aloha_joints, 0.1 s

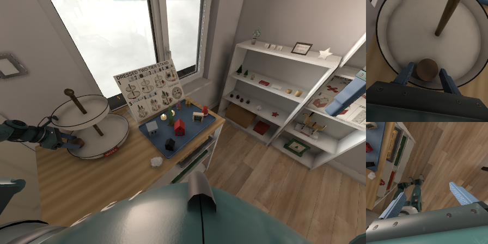R joints 129 73 -93 115 -63 115 -132, 328 -332 424, 0 0 -100, 0 -100 0, 110. L joints 69 78 -109 53 148 -52 -93, 416 607 50, 37 -32 -87, -65 -76 0, 65. Torso joints 471. Base. Head 6 46. Camera 110 9 580, 69 7 -72, 11 -99 0
[1.209, 1.353, -1.899, 0.923, 2.588, -0.913, -1.619, 0.59, 2.259, 1.271, -1.628, 2.010, -1.102, 2.013, -2.301, 1.00, 0.471, 0.000, 0.000, 0.000, 0.105, 0.800]

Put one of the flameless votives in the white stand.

[1.282, 1.437, -1.876, 0.989, 2.487, -0.968, -1.560, 0.52, 2.259, 1.272, -1.628, 2.010, -1.102, 2.013, -2.301, 1.00, 0.471, 0.000, 0.000, 0.000, 0.105, 0.797]
